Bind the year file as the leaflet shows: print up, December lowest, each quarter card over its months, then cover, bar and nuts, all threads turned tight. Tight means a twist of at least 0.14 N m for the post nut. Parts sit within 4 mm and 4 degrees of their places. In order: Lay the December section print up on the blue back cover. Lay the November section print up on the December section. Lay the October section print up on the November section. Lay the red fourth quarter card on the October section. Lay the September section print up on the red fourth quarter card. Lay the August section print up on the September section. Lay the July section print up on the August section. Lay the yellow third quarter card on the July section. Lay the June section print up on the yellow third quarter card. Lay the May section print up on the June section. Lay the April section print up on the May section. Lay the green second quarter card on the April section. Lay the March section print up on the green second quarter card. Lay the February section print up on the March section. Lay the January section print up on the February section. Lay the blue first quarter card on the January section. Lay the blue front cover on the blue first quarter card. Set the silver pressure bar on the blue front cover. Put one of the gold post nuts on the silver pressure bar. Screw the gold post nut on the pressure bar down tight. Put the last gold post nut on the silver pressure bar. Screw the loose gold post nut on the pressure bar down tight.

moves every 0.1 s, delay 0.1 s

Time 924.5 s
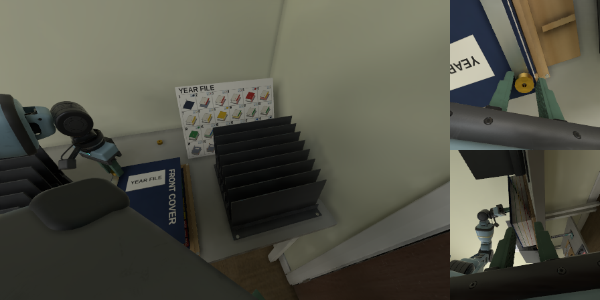C545 R516627252432502573503600499029e558612136 L404611328500600500407500536032e360534270 E530545

L501499500500498500500
L500499500500481499500
L500500500500458499500
L500500500500446500500e500502500
L500500500499444500500
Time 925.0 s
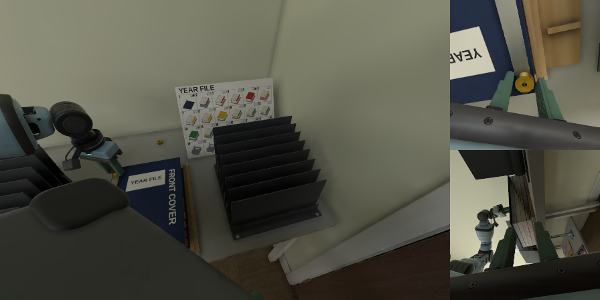C545 R516627252432502573503600499029e558612136 L404611328500600500400500497032e360534270 E530545

L500500500499443499500
L500500500499443500500
L500500500500443500500e500502500
L500500500500443500500
L500500500500443500500
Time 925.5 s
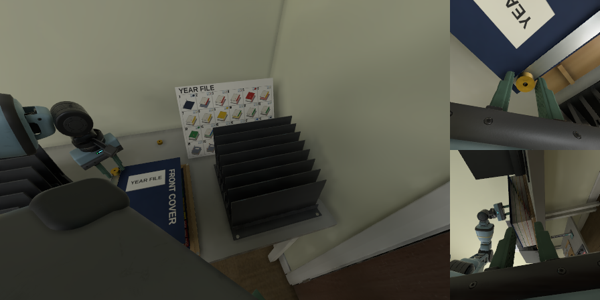C545 R516627252432502573503600499029e558612136 L404611328500600501455501411032e360534270 E530545

L500501500499443500500e500501501
L500500500499443499500
L500500500500444499500
L499500500500443500500e500501500
L500500500499443500500
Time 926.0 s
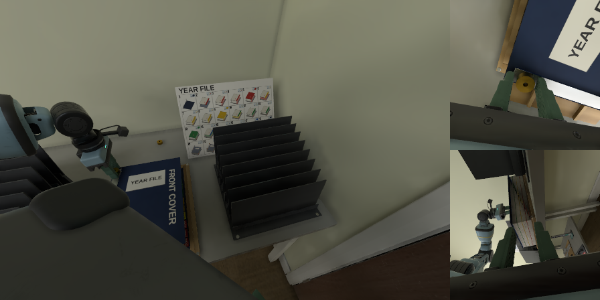C545 R516627252432502573503600499029e558612136 L404611328500600501556501417032e360534270 E530545

L500500500499443499500
L500500500500443499500e500501499
L500499500500443500500
L500500500499443500500
L500500500499444499500e499501499
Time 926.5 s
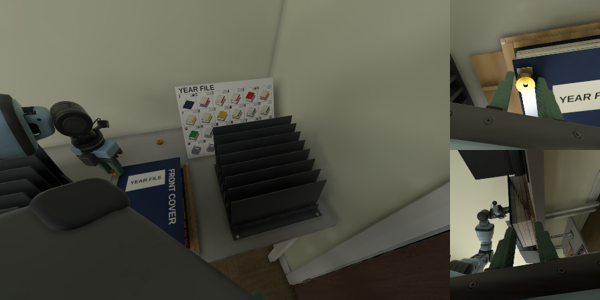C545 R516627252432502573503600499029e558612136 L404610328499600500600501510032e360534270 E530545

L500500500500443499500
L500500500500443500500
L500501500499443500500e500502501
L501500500499444500500
L500500500500443500500
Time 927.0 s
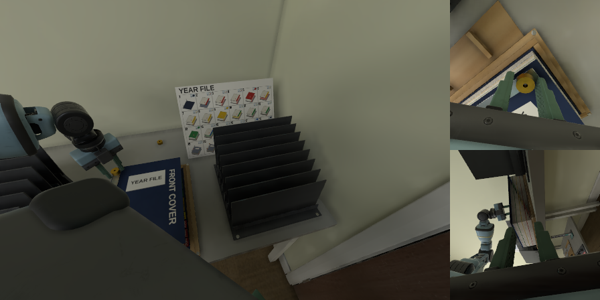C545 R516627252432502573503600499029e558612136 L404611328500600499539501592032e360535271 E530545

L500500500500444500467
L500500500500458500500e498502497
L500500500500481500500
hold
hold
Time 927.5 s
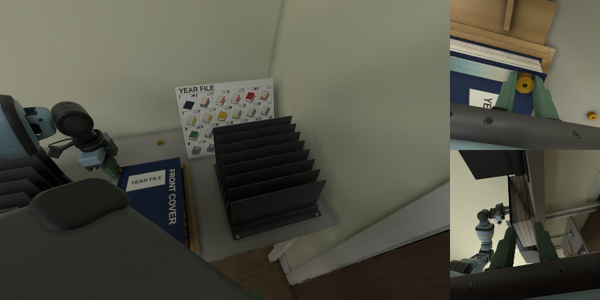C545 R516627252432502573503600499029e558612136 L404611328500600499471501596024e360535270 E530545

L500500500500515500500
L500500500501538500500
L500500500501553500500
L500500500500556500500e500501500
L500500500501556500500
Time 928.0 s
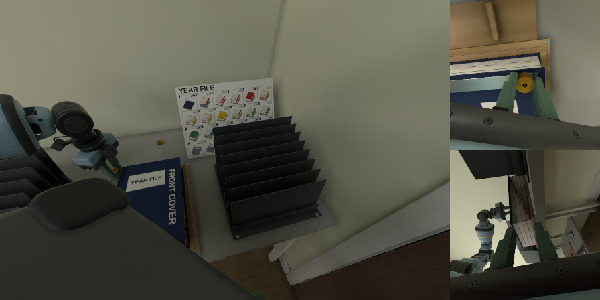C545 R516627252432502573503600499029e558612136 L404611328500600499528501596023e360535270 E530545

L500500500501557500500
L500500500501557500500
L500500500501557500500e499501498
L500500500501557501500
L500500500501557501500
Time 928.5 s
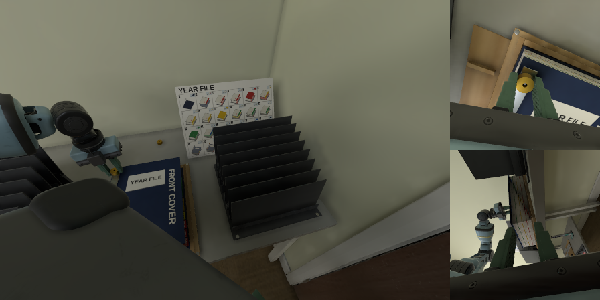C545 R516627252432502573503600499029e558612136 L404610328500600500598500521023e360534270 E530545

L499500499501557500500e500500499
L499500499501557500500
L499500500501556501500
L499500500501557501500e501501501
L499500500501557501500
